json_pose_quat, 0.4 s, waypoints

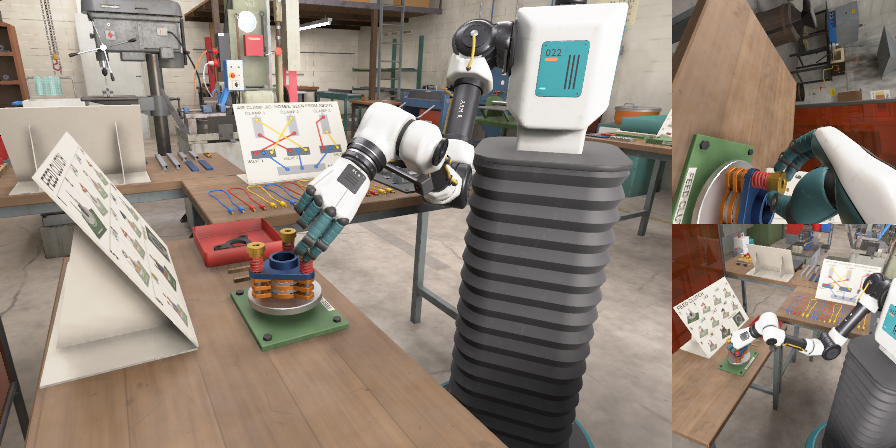R 590 -328 126, 17 -59 -79, 96 28 0, 19, tips 16 30 124, 23 65 125, 6 63 126, -10 43 56, -22 42 51. Base. Camera 1135 -44 373, -87 -38 -33, -40 92 1
{"arm": {"position": [0.590, -0.328, 0.126], "rotation": [0.259, 0.568, 0.756, -0.195], "gripper": 0.019, "thumb": [0.016, 0.030, 0.124], "index": [0.023, 0.065, 0.125], "middle": [0.006, 0.063, 0.126], "ring": [-0.010, 0.043, 0.056], "little": [-0.022, 0.042, 0.051]}, "base": [0.000, 0.000, 0.000]}

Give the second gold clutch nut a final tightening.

{"arm": {"position": [0.591, -0.326, 0.127], "rotation": [0.268, 0.547, 0.771, -0.186], "gripper": 0.004, "thumb": [0.013, 0.062, 0.110], "index": [0.021, 0.047, 0.119], "middle": [0.005, 0.044, 0.115], "little": [-0.021, 0.041, 0.051]}}
